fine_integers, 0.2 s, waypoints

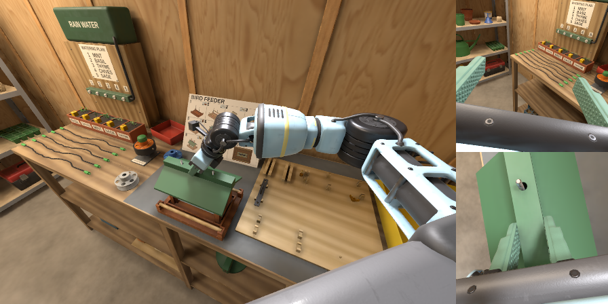R 540 -41 187, 36 41 -84, 76 -65 1, 30. L 285 556 436, 98 19 -9, 17 -97 -17, 110. Base. Head -16 38. Camera 99 -24 592, 76 -22 -62, -28 -96 0
53962,-4132,18705,-25473,-11818,-7582,2963,28503,55616,43561,-21565,-234,-19428,11000,0,0,0,-2857,6639

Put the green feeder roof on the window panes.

53948,-4139,18595,-25512,-11777,-7543,4363,28495,55573,43543,-21566,-235,-19429,11000,37,39,0,-2791,6641
